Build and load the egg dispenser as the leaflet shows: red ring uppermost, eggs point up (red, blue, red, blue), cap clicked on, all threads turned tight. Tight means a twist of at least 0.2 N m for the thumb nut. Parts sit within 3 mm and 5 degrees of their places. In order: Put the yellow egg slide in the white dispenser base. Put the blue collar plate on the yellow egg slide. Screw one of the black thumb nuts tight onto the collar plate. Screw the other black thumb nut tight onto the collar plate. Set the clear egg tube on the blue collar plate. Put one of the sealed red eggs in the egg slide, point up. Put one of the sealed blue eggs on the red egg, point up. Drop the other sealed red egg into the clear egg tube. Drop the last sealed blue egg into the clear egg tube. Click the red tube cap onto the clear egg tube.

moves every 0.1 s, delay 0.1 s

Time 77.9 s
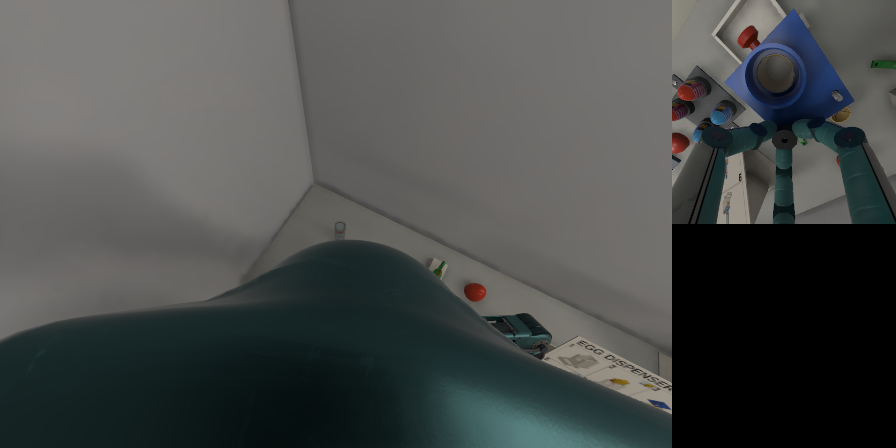C564 R610704236506600499529499596020t500483651i516509651m484509652e547631252

R501501501503555500500
R501501501503555499500
R501500501504555499500
R501500501504555499500
R501500501504555500500
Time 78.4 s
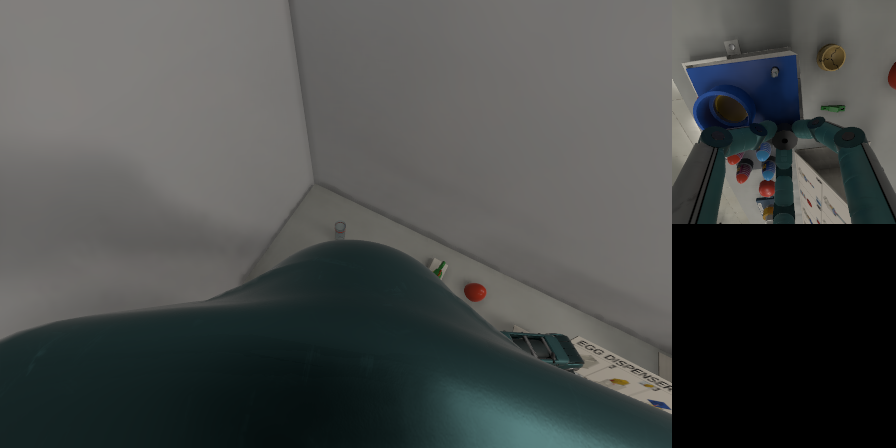C565 R610704236506600499598494520020t500483651i516509651m484509652e564618245

R502500501504555500500
R502500500503555499500
R501500500503555499500
R501500500504555499500
R501501500504555499500
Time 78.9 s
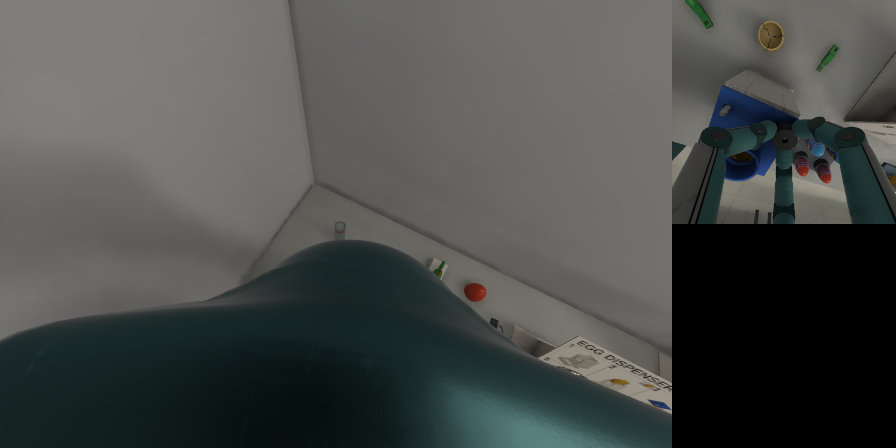C565 R610704237505600498571495430020t500483651i516510651m484509652e558623238

R501500499503554499500
R501500499503555499500
R501501499503555498500
R500502500504555498500
R500502500504555497500
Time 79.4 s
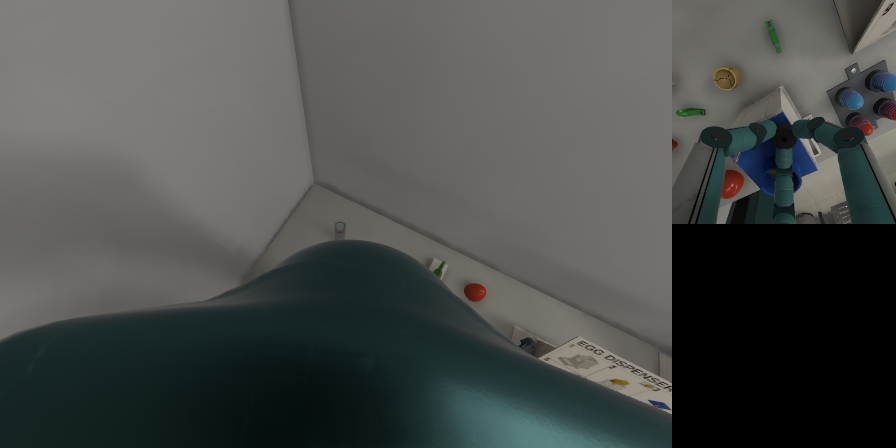C565 R610703236504600498482499402020t500482651i516509651m484509652e541634239

R500501500503555497500
R500500500503554498500
R500501500503553498500
R500501500502550498500
R500500500502545498500
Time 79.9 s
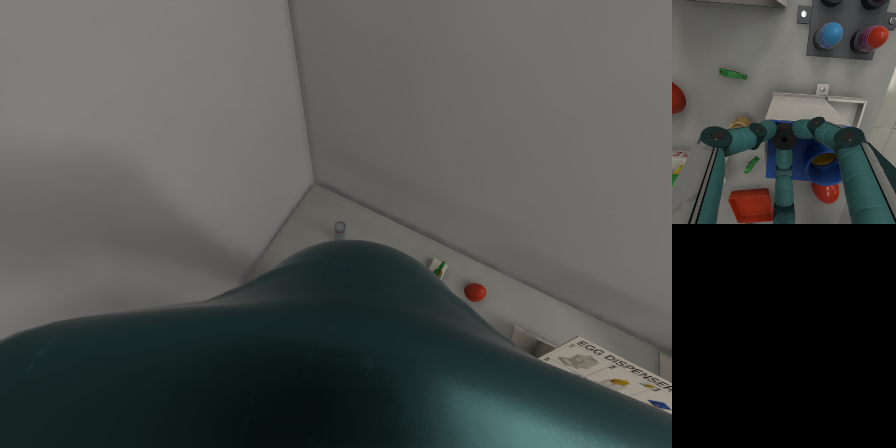C565 R610704236505600499409504460020t500482651i516509651m484509651e526640245

R500500500501528499500
R500500500501511499500
Rt500516492i479487487m521488487
Rt500512494i483490490m517491490
Rt500510496i487492493m513493493
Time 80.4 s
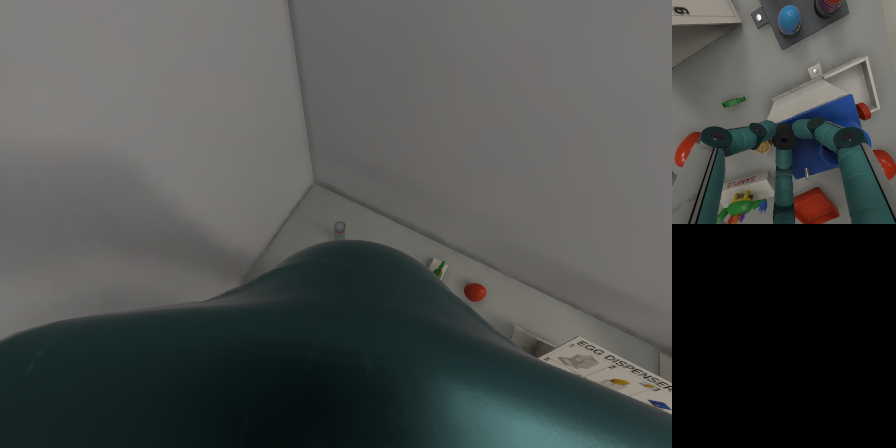C565 R610704236506600499400506492020t500482651i516509651m484509652e524641247

Rt500503499i495497498m505497498
Rt500500499i501500500m501500500
Rt500499500m499500500
Rt500499500i501501500m499501500
Rt500498500i501501500m498501500
Rt500497499i503501499m498501499
Rm498501499
Rt500498500i502501500m498501500
Rt500498501m498501501
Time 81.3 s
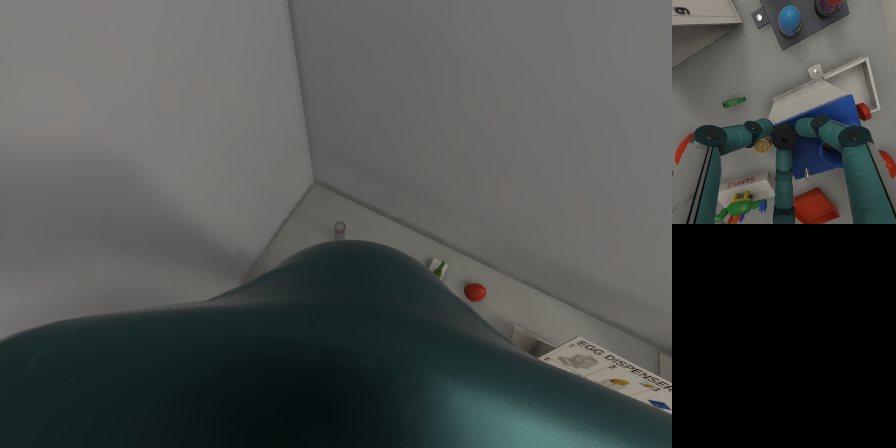C565 R610704236506600499400506492029t500477651i520512651m481511651e524641247

R500499500t500498501i501501501m498501501
R500496500
R500492500500498500500
R500489500499489500500
R500489500498477501500t500499500
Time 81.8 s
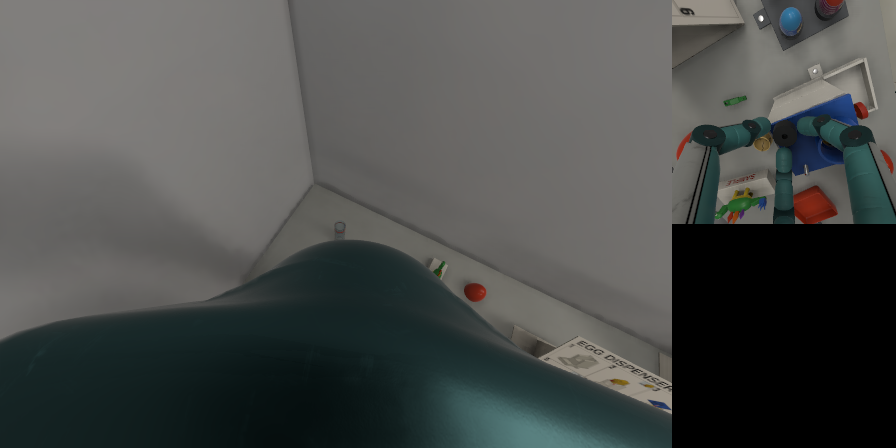C565 R610701236506600499401506486033t500475652i522512652m478512652e524641247

R500493500498462501500
R500497500497451501500
R501499500497445501500i501500500
R501500500497444501500
R502500499498444501500
